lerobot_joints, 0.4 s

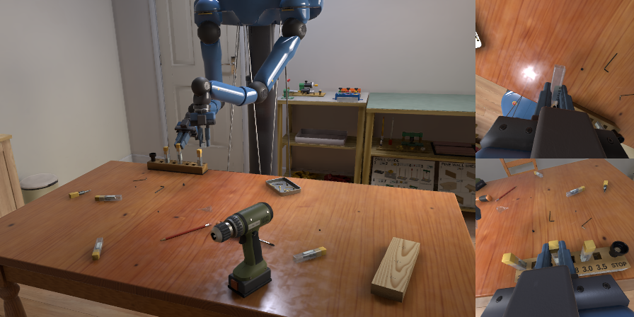R joints -6 -14 115 -8 -41 9, 537 -188 868, 86 0 -51, 0 -100 0, 17. L joints -27 40 69 -9 -102 42, 630 -25 913, 17 8 -98, 30 -95 -3, 16. Torso joints 656. Base. Camera 2016 617 1367, -89 -32 -32, -33 94 -3
{"right_j1.pos": -6.2, "right_j2.pos": -14.1, "right_j3.pos": 114.6, "right_j4.pos": -8.4, "right_j5.pos": -41.4, "right_j6.pos": 9.3, "right_grip.pos": 18, "left_j1.pos": -26.8, "left_j2.pos": 39.8, "left_j3.pos": 69.0, "left_j4.pos": -8.8, "left_j5.pos": -101.9, "left_j6.pos": 42.0, "left_grip.pos": 17, "t1.pos": 656.4, "forward.pos": 0.0, "left.pos": 0.0, "turn_left.pos": 0.0}

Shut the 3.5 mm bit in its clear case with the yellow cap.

{"right_j1.pos": -6.3, "right_j2.pos": -14.2, "right_j3.pos": 112.3, "right_j4.pos": -8.9, "right_j5.pos": -39.1, "right_j6.pos": 9.9, "right_grip.pos": 14, "left_j1.pos": -26.8, "left_j2.pos": 39.8, "left_j3.pos": 69.0, "left_j4.pos": -8.8, "left_j5.pos": -101.9, "left_j6.pos": 42.0, "left_grip.pos": 0, "t1.pos": 656.4, "forward.pos": -0.1, "left.pos": -0.1, "turn_left.pos": 0.0}
